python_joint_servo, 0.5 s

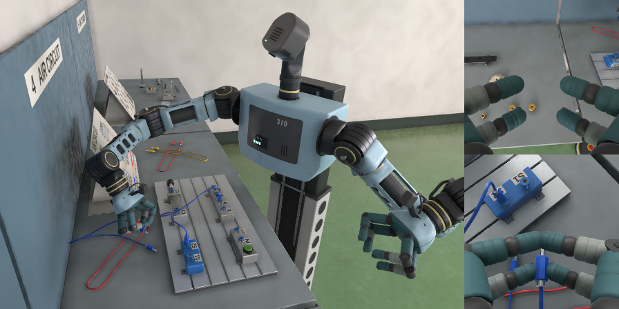R joints 71 41 -74 78 110 -82 12, 507 -123 953, -20 54 -82, 93 36 1, 0, tips 19 -6 107, 19 5 107, -19 11 108, -19 -12 108. L joints -22 42 65 124 -78 89 -122, 375 413 1129, 71 -49 -50, -57 -82 0, 30, tips 19 23 109, 19 -23 109, -19 -23 109, -19 23 109. Torso joints 718. Base. Camera 927 547 1586, -67 -59 -45, -67 74 4
right.servo_j([1.232, 0.716, -1.284, 1.364, 1.912, -1.426, 0.201])
right.gripper.move(0.000)
right.move_thumb(0.019, -0.006, 0.107)
right.move_index(0.019, 0.005, 0.107)
right.move_middle(-0.019, 0.011, 0.108)
right.move_ring(-0.019, -0.012, 0.108)
left.servo_j([-0.380, 0.736, 1.142, 2.163, -1.359, 1.553, -2.126])
left.gripper.move(0.030)
left.move_thumb(0.019, 0.023, 0.109)
left.move_index(0.019, -0.023, 0.109)
left.move_middle(-0.019, -0.023, 0.109)
left.move_ring(-0.019, 0.023, 0.109)
torso.move(0.718)
base.move(0.000, 0.000, 0.000)

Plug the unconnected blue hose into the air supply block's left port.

right.servo_j([1.450, 0.589, -1.423, 1.599, 1.691, -1.551, 0.431])
right.move_thumb(0.019, 0.001, 0.101)
right.move_index(0.019, -0.005, 0.098)
right.move_middle(-0.019, -0.002, 0.098)
right.move_ring(-0.019, 0.002, 0.097)
left.servo_j([-0.380, 0.737, 1.142, 2.162, -1.358, 1.553, -2.125])
